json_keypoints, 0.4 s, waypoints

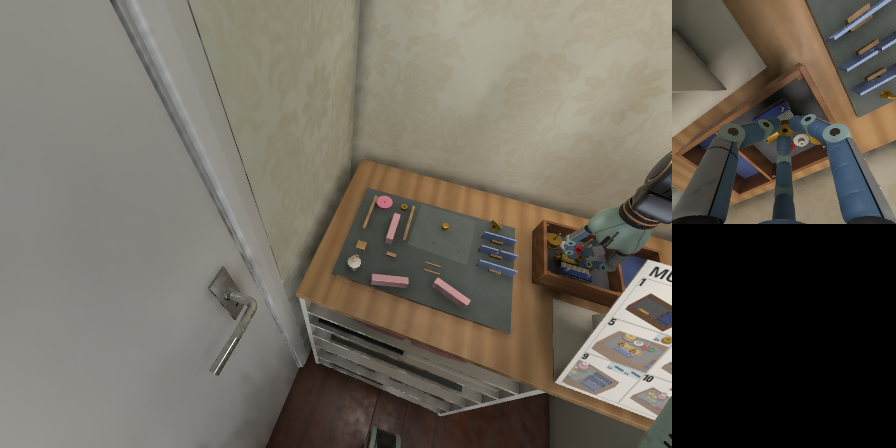R 544 -156 98, -1 0 -100, 90 44 0, 13, tips 0 -13 146, 12 8 146, -14 8 147. Base. Camera 40 236 699, 54 20 -82, 36 -93 0
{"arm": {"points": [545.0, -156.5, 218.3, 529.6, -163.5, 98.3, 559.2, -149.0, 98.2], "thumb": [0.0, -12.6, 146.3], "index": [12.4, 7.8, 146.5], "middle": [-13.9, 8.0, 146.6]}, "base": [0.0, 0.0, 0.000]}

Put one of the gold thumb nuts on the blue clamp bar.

{"arm": {"points": [541.0, -157.8, 197.8, 531.3, -162.0, 77.8, 549.3, -153.2, 77.7], "thumb": [0.0, -5.9, 143.6], "index": [3.4, 2.7, 141.6], "middle": [-4.9, 4.0, 142.6]}, "base": [0.0, -0.2, 0.000]}
